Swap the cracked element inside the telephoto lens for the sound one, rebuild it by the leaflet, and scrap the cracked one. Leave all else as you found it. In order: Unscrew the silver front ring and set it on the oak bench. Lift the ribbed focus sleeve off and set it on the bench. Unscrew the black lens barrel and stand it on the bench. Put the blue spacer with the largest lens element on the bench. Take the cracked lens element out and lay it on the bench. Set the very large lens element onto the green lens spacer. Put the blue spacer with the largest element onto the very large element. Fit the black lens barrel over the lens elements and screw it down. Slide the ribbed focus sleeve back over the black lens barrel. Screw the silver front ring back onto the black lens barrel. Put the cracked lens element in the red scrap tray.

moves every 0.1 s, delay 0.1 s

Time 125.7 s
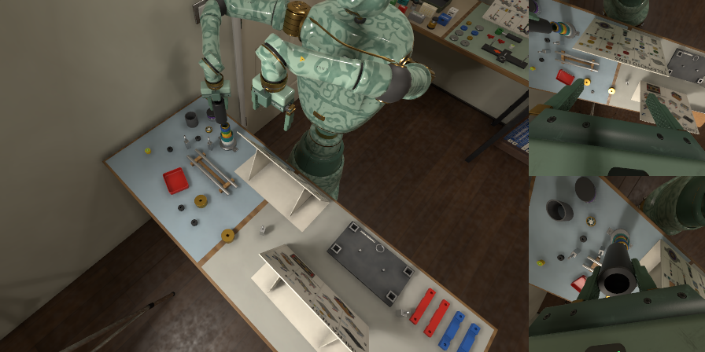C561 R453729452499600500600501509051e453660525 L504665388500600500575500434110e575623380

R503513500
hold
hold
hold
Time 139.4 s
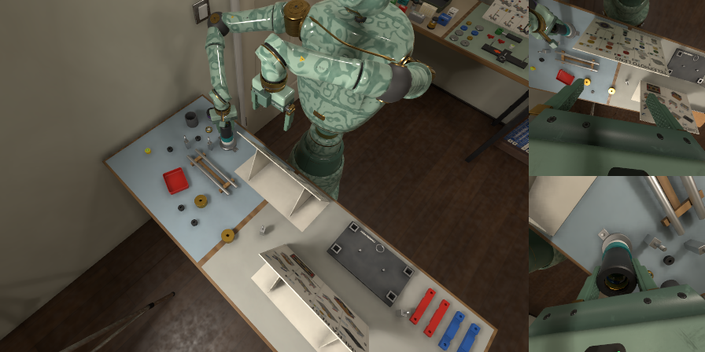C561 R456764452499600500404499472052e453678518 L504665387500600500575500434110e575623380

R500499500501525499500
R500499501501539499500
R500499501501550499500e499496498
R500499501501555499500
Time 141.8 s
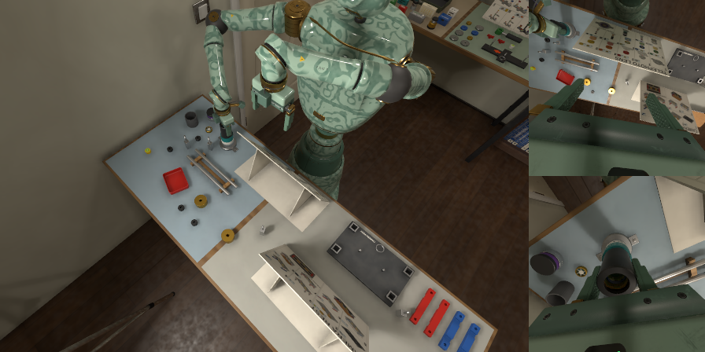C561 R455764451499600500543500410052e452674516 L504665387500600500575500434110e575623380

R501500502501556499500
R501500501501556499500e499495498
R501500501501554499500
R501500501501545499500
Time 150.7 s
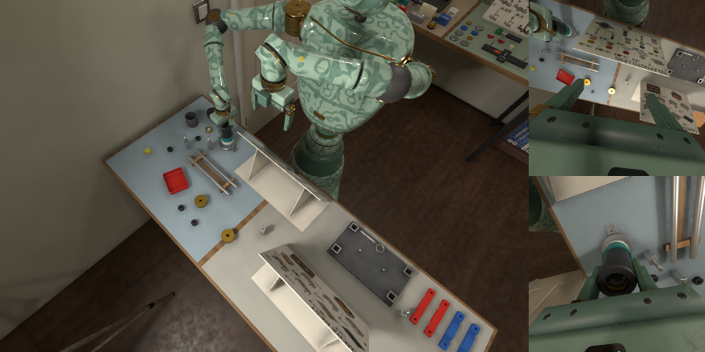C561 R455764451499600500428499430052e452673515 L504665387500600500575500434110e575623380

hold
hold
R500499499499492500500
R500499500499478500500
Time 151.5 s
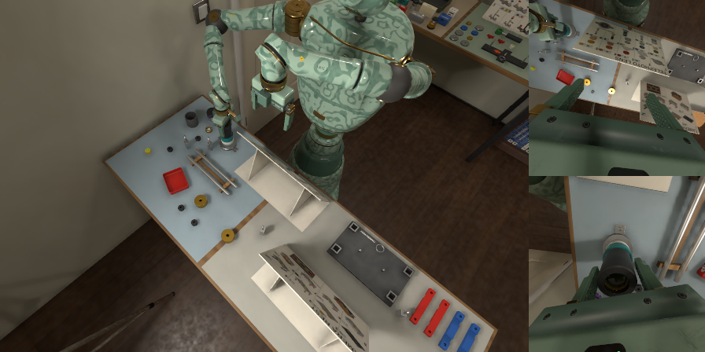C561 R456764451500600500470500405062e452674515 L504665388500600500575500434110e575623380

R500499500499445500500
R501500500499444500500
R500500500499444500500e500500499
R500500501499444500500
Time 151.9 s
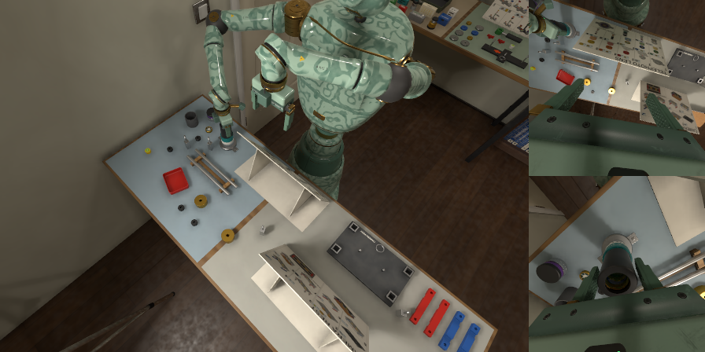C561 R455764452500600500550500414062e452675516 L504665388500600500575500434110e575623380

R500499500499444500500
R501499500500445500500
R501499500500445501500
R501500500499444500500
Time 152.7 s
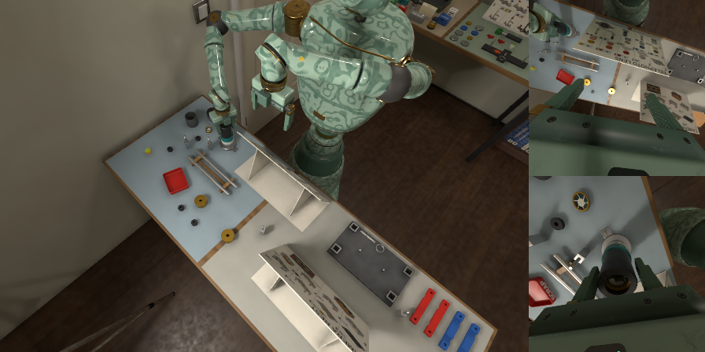C561 R455764452500600500581500558062e452675517 L504665388500600500575500434110e575623380

R500500501499444500500
R500500500499444500500e500500500
R500499500499444500500
R501499500499444500500
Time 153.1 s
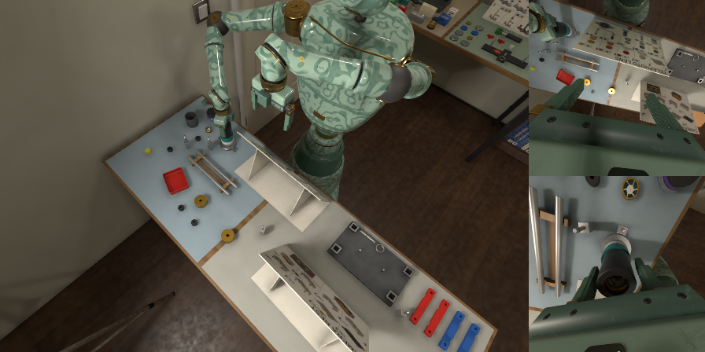C561 R455764452500600500511500599062e453676517 L504665388500600500575500434110e575623380

R501500500499445500500
R501500501499445501500
R500499500499449501500e499498499
R500499500500457500500
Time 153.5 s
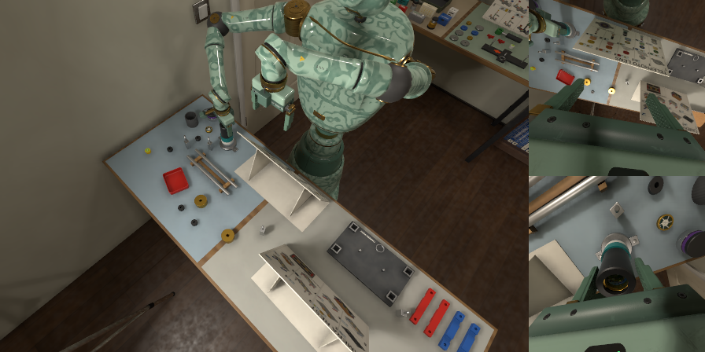C561 R456764452500600500434500575062e453677518 L504665388500600500575500434110e575623380

R500499500500471500500
R500499500500487500500
hold
hold
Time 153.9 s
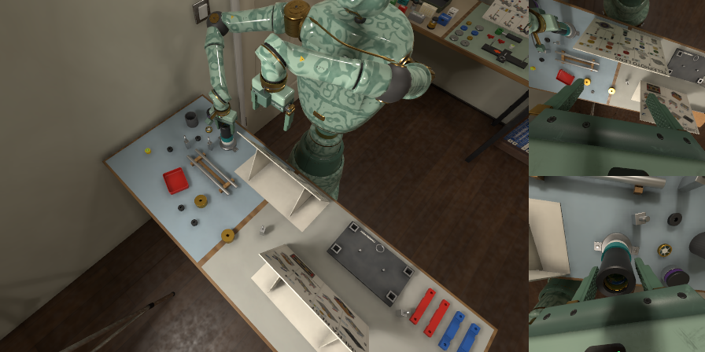C561 R455764452500600500408500539062e452677517 L504665387500600500575500434110e575623380

R500500500500500500460
R500500500500500500460
R499500501500500500460
R499500501500500500490
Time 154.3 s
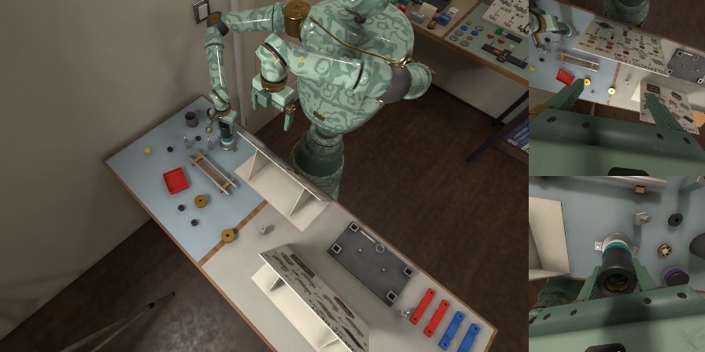C561 R456764451500600500408500539052e453677517 L504665387500600500575500434110e575623380

R500500501500508500490
R500500501500521500490
R499500501500535500500
R499500501500547500500
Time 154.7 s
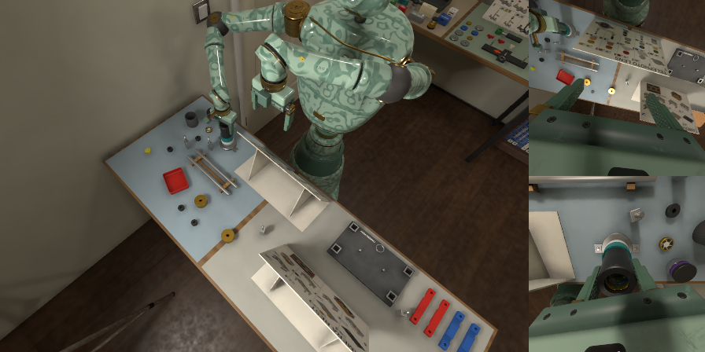C561 R456764451500600500418500557052e452677517 L504665387500600500575500434110e575623380

R499500501500554500500
R499500501501556500500
R499500501501556500500e499495497
R499500501501556500500
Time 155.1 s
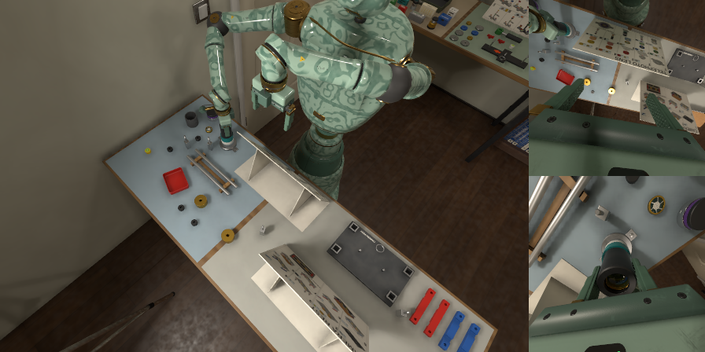C561 R456764451500600500483500599052e453677517 L504665387500600500575500434110e575623380

R499500501501556500500
R499500501501557500500
R499500502502557500500
R500500502502556499500
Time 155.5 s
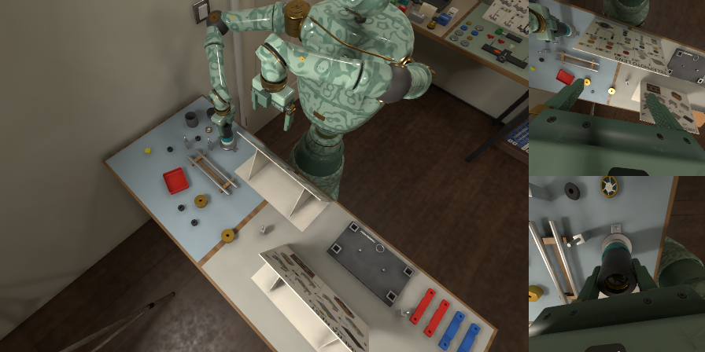C561 R456764451500600499562501579052e452676517 L504665387500600500575500434110e575623380

R500500502502556499500
R500500502502556499500
R500500502501556499500e499495497
R500500502501556499500
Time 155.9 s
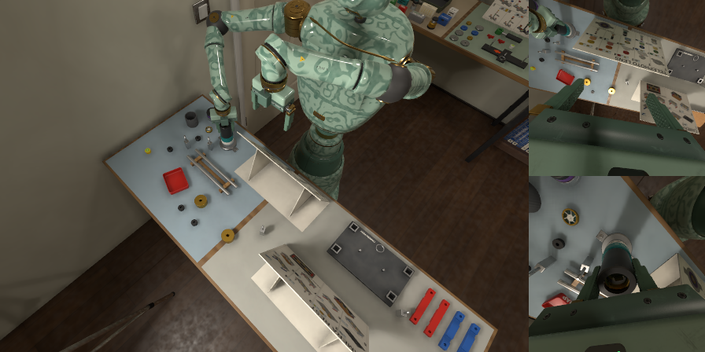C561 R455764451499600499600501508052e452676517 L504665387500600500575500434110e575623380

R500500502501556498500
R500500502501556498500
R500500502501556498500
R500500502501557498500
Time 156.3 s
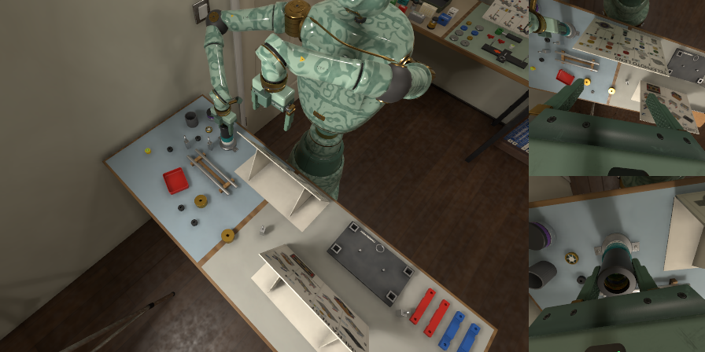C561 R455764451499600500573501432052e452674516 L504665387500600500575500434110e575623380

R500500501501557499500
R500500501501556499500
R500500501501556499500e499495498
R500500501501556499500
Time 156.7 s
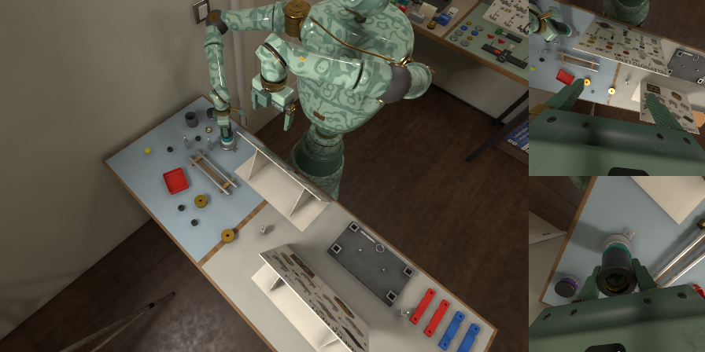C561 R455764451499600500498500400052e452674516 L504665388500600500575500434110e575623380

R500500501501551499500
R500500501501543499500
R500500501501530499500
R500500502501514500500
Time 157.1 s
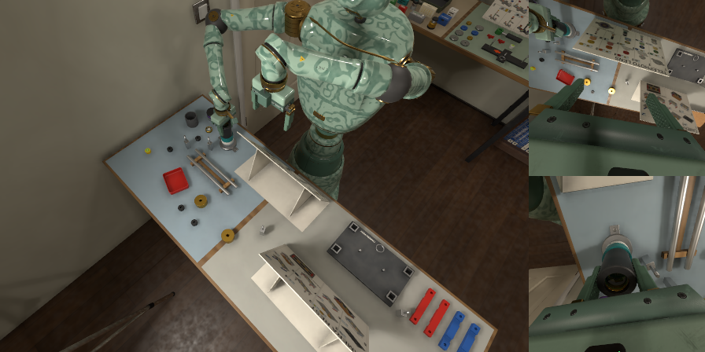C561 R455764451500600499436499424051e452673515 L504665388500600500575500434110e575623380

R501500501501505500500
hold
hold
R501500501501503499514
hold
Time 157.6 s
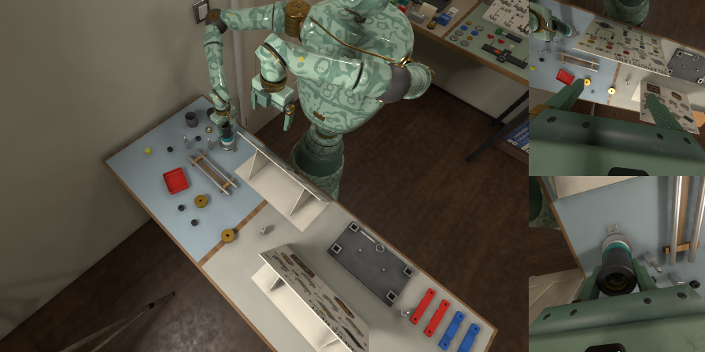C561 R455764452499600499432499427051e452673516 L504665388500600500575500434110e575623380

hold
hold
R500494500
R500483500
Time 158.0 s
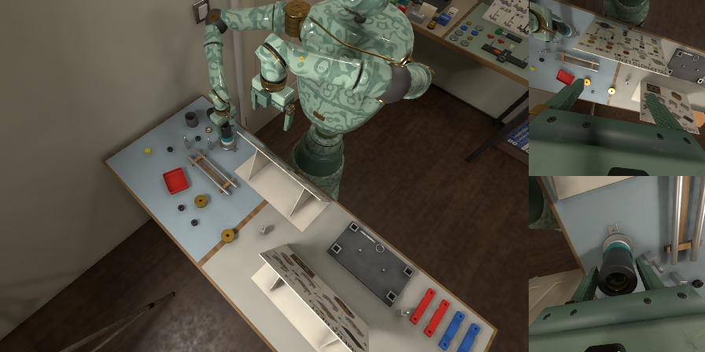C561 R455765452500600500430500428065e452673515 L504665388500600500575500434110e575623380

R500471500
R500461500
R496462502500497500515
R491471506500492500500
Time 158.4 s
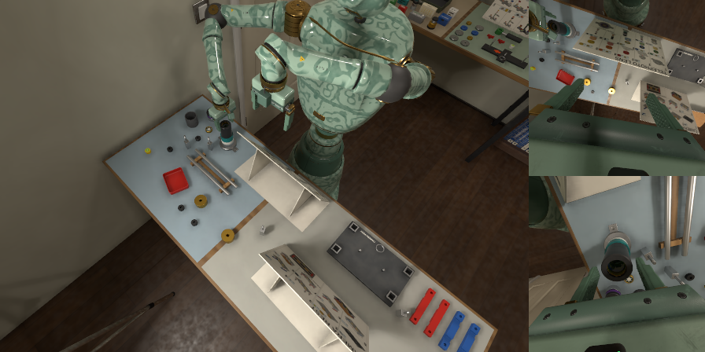C561 R455753452500600500430500428065e452668519 L504665388500600500575500434110e575623380

R487484509500481500500
R485495510500467500500
R482504512500457500500
R478510515499452500500e503504511
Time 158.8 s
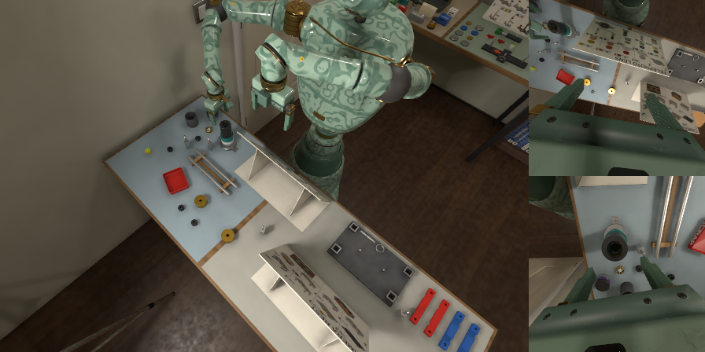C561 R450745455500600500453500411080e453666524 L504665388500600500575500434110e575623380

R474513517499450500500e503505511
R473514518499449500500e502505508
R473514518499449501500
R473513517499449501500
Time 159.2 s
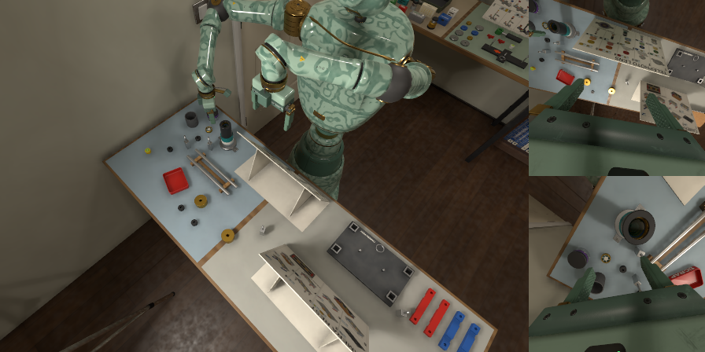C561 R439751462501600500525500403080e454668529 L504665388500600500575500434110e575623380

R473514518500449501500
R473514518500449501500
R473513518499449501500
R473513518499449500500
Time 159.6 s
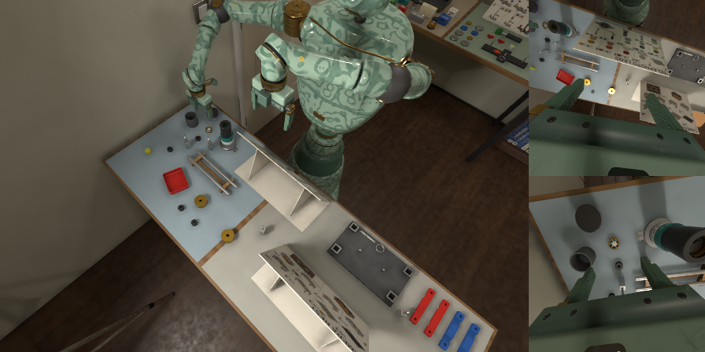C561 R428757470500600500585500447080e455671531 L504665388500600500575500434110e575623380

R473513518500449501500
R473513517500449501500
R476512516499451501500e499506494
R480511514499453501500
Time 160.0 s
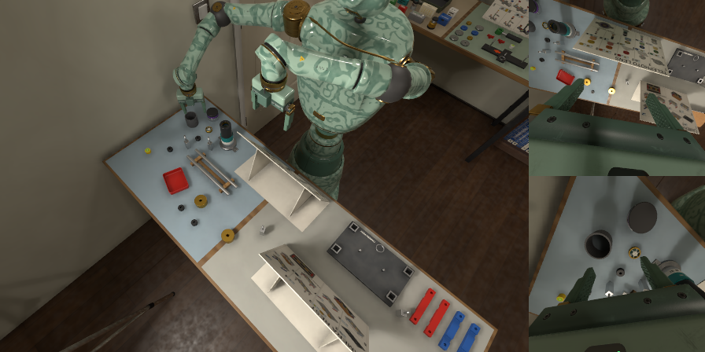C561 R416763478501600500598499519080e455675530 L504665388500600500575500434110e575623380

R484511510500464501500
R489516507500482501500
R493514504500494501500
R498507502
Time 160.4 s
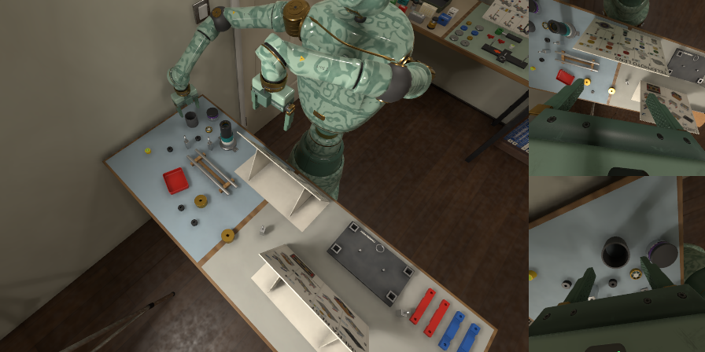C561 R409769482501600500576500564080e455678527 L504665388500600500575500434110e575623380

R500501501
hold
hold
hold
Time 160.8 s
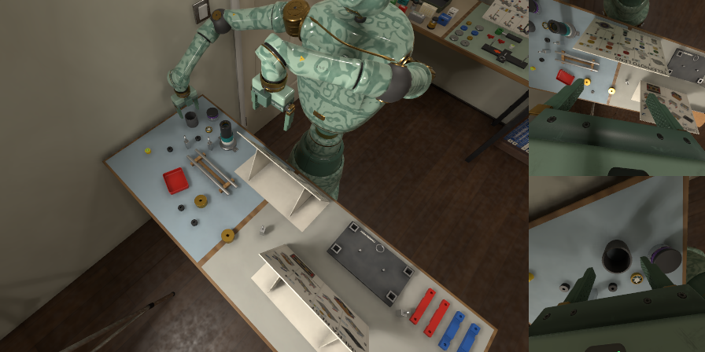C561 R408771483500600500576500565080e455679526 L504665388500600500575500434110e575623380

R500507501
R500515501
R501522500
R500525500
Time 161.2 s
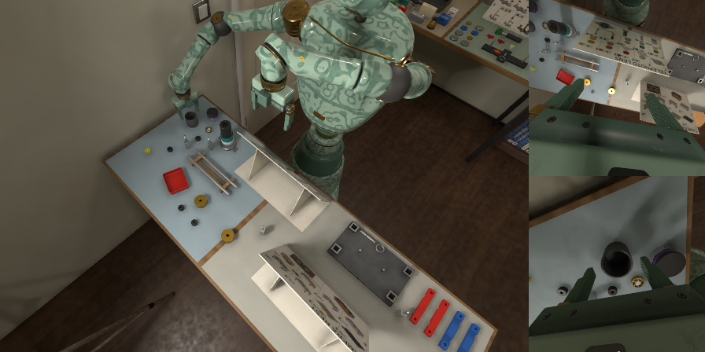C561 R408775483500600500576500565080e455681525 L504665388500600500575500434110e575623380

R500523500
R500518501
R500510501
hold
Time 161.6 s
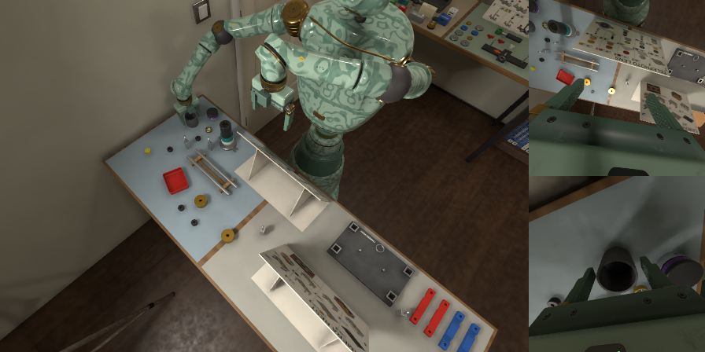C561 R408785483501600500576499565080e456687520 L504665388500600500575500434110e575623380

hold
R501499500500500500493
hold
R500499500500500500493
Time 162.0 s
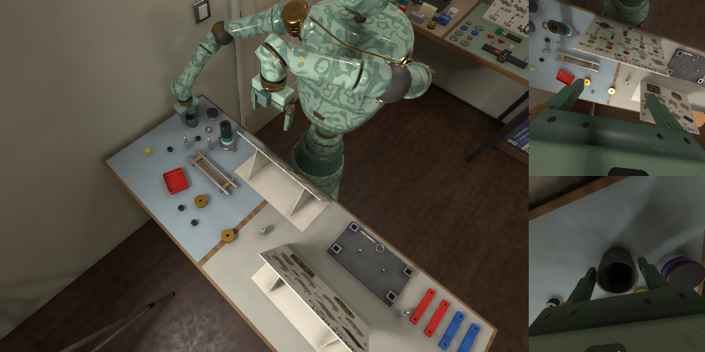C561 R408785483500600500576500565073e456688519 L504665388500600500575500434110e575623380

hold
R500500500500500500493
hold
R501500500500500500493
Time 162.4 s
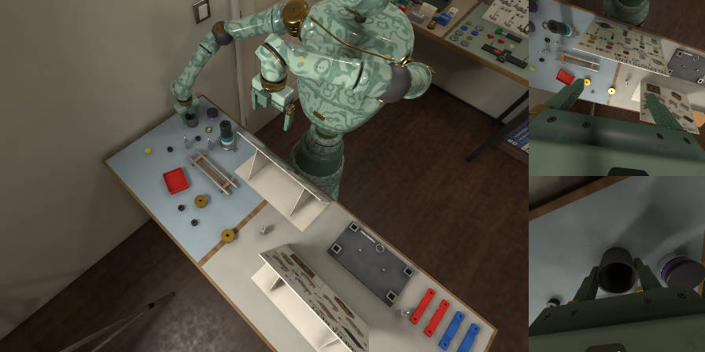C561 R408785483500600500576500565060e456688519 L504665388500600500575500434110e575623380

hold
hold
hold
R501490501
R501480500
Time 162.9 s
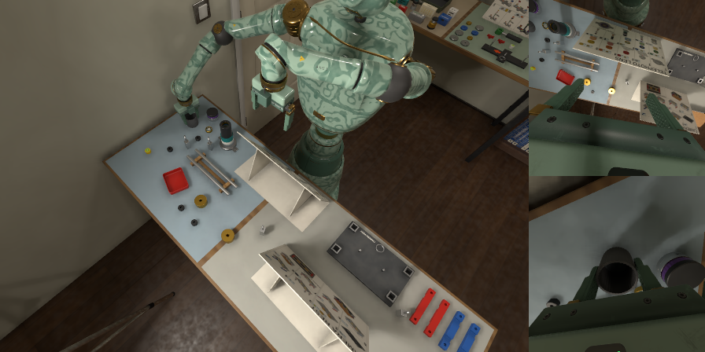C561 R408785483500600500576500565059e456688519 L504665388500600500575500434110e575623380

R500468500
R501461500e497476516
R502458499
R505459497
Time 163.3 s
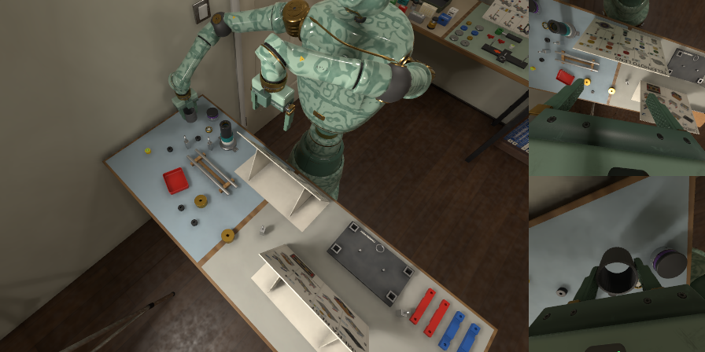C561 R408773483500600500576500565059e455680526 L504665388500600500575500434110e575623380

R513462492
R522466486
R531473480
R538478475
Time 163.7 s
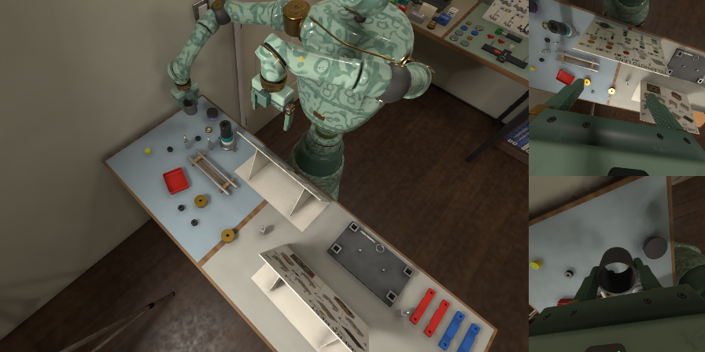C561 R413756480499600500576500565059e455673533 L504665388500600500575500434110e575623380

R541481473500500499500
R542482473
R542482472
R541482472e496494489
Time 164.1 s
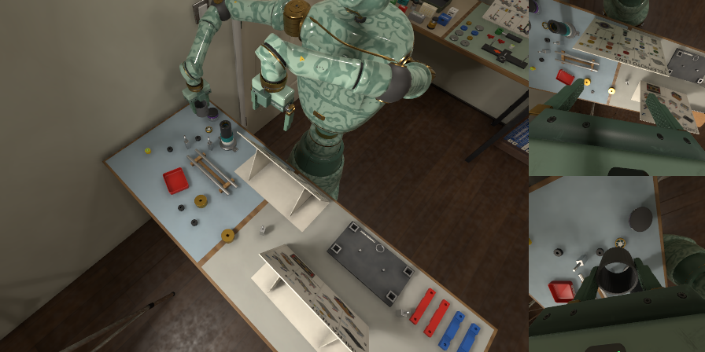C561 R430748469499600500576500565059e455670534 L504665388500600500575500434110e575623380

R541482472500500499500e495493485
R541484474e495495483
R536490477e495496481
R529498481e496500482
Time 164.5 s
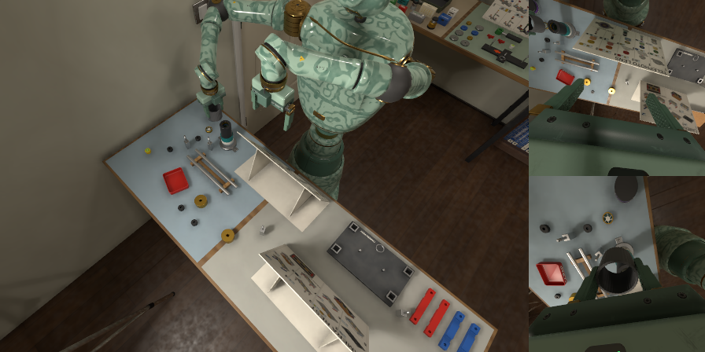C561 R447741457499600500576500565059e454668528 L504665388500600500575500434110e575623380

R518508488e498505487
R509515495e499506492
R503511499
hold
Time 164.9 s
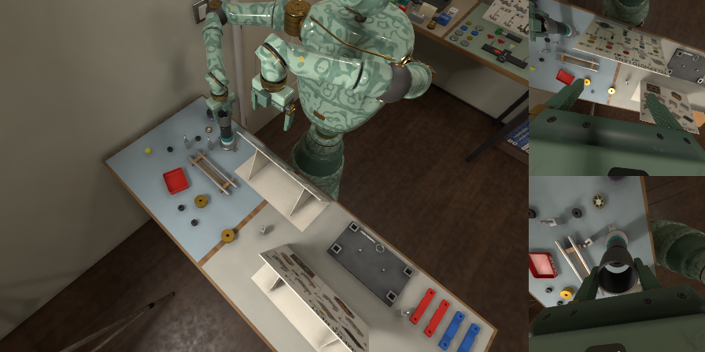C561 R455743451500600500576500565059e452669522 L504665387500600500575500434110e575623380

hold
hold
R500507501
R500515501
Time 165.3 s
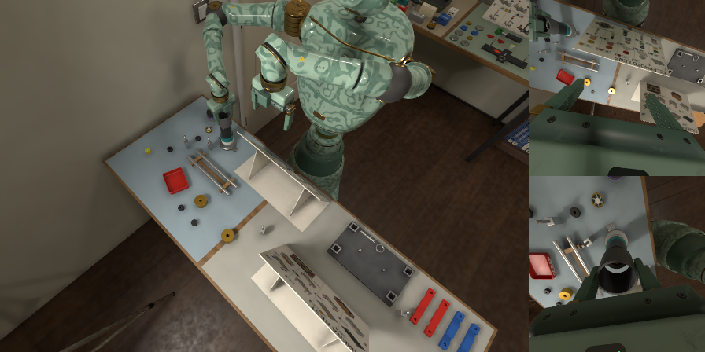C561 R456745451500600500576500565059e452669522 L504665388500600500575500434110e575623380

R500520501
R500521500500500500504
R500521500
R500521501
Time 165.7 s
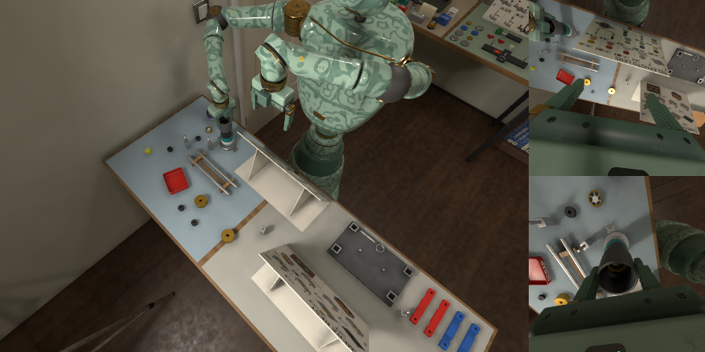C561 R455754451500600500576500565059e452673520 L504665388500600500575500434110e575623380

R500520501
R500518500
R500513500
R500509500
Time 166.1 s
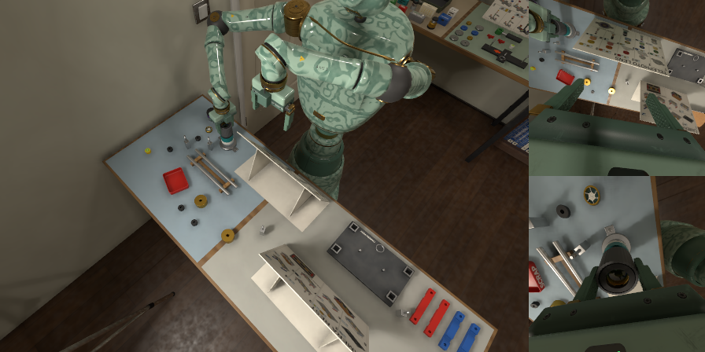C561 R455762452500600500576500565059e453677518 L504665388500600500575500434110e575623380

R500505500
hold
hold
hold
R500499500500500500514
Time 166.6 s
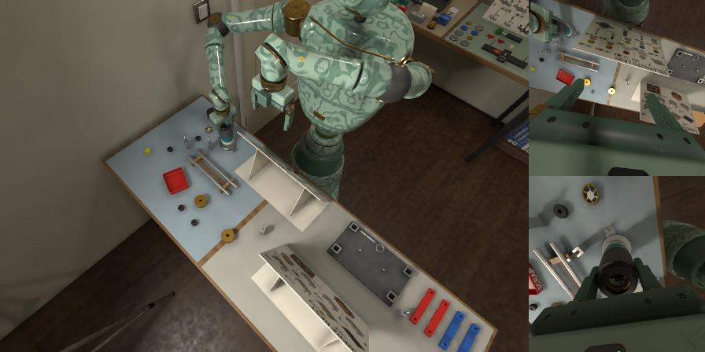C561 R455764452500600500576500565059e453678518 L504665388500600500575500434110e575623380

hold
hold
hold
R500495501
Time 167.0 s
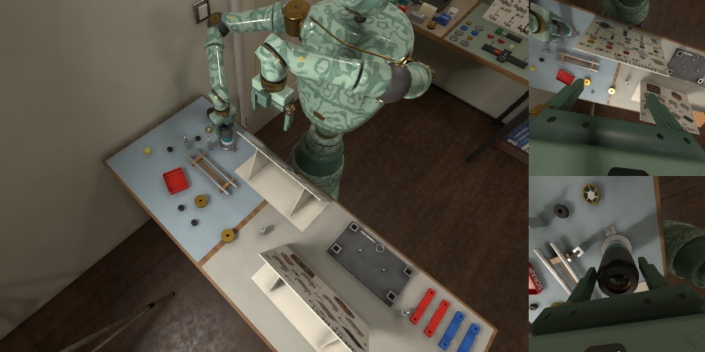C561 R455764451500600500576500565073e453678518 L504665388500600500575500434110e575623380

R500486500
R500475500
R500465502
R498467507500503500507
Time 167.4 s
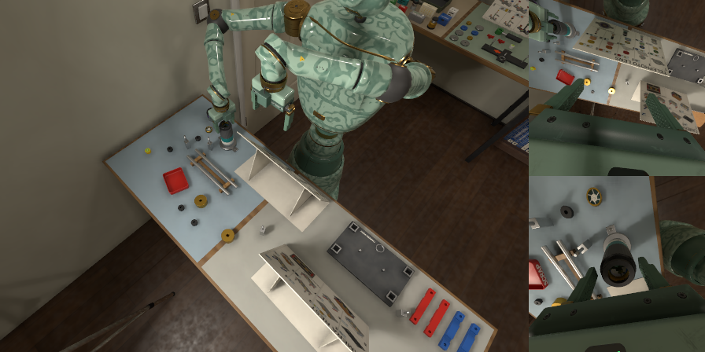C561 R455757452500600500576500565073e453675519 L504665387500600500575500434110e575623380

R493478515500507500500
R488495524500513500500
R483512532501518500500
R481523537501521500500
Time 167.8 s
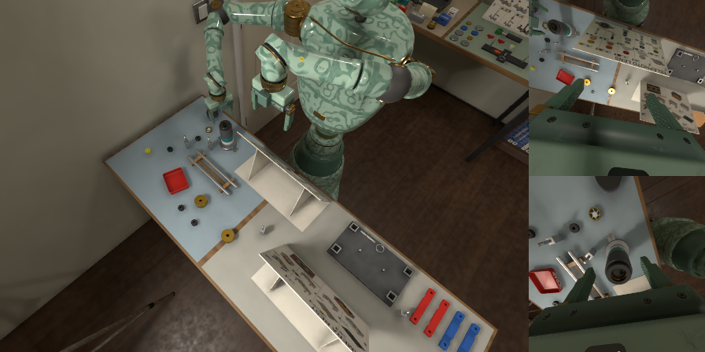C561 R451750459500600500584500554080e454671528 L504665387500600500575500434110e575623380

R480526539500521500500
R480526539500521500500
R479526539500521500500
R480526539500521500500
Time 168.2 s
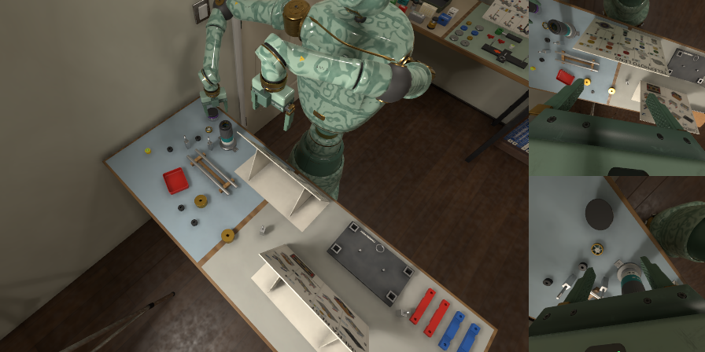C561 R442762476500600500597499525080e457672538 L504665388500600500575500434110e575623380

R480525538500520501500
R483521533500517501500
R488515524500513500500
R493509514500508500500
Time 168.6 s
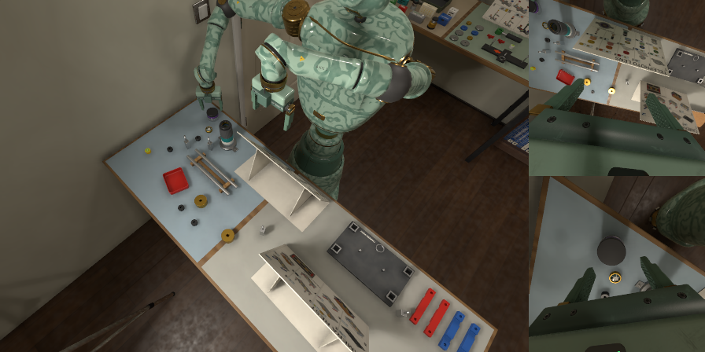C561 R434772491500600500600500497080e460673544 L504665388500600500575500434110e575623380

R497504506
hold
hold
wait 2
R500508500
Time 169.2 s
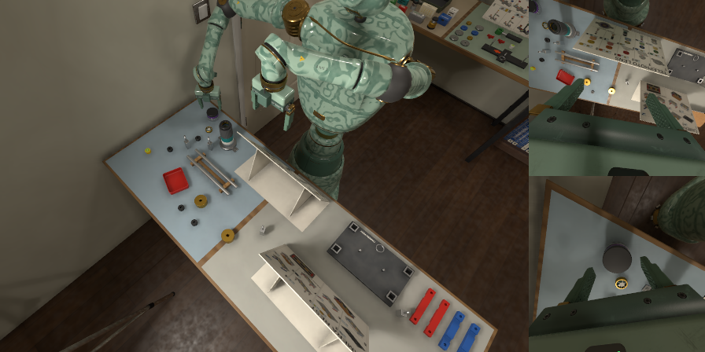C561 R433774494500600500600500493080e461674545 L504665388500600500575500434110e575623380

R500518500
R501526500e494509485
R501529500
R500526500500500501500
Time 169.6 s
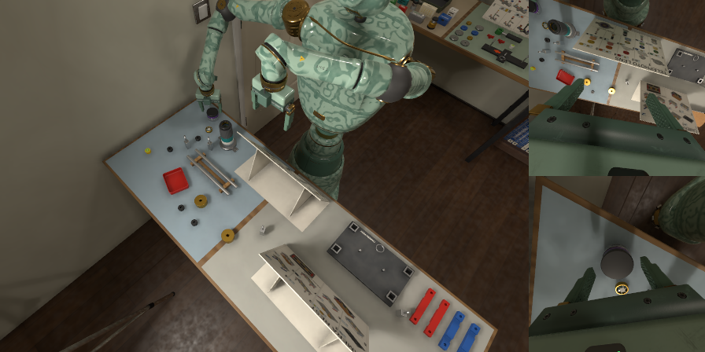C561 R433781494501600500600499493080e459676541 L504665388500600500575500434110e575623380

R501522501
R500512500
hold
hold
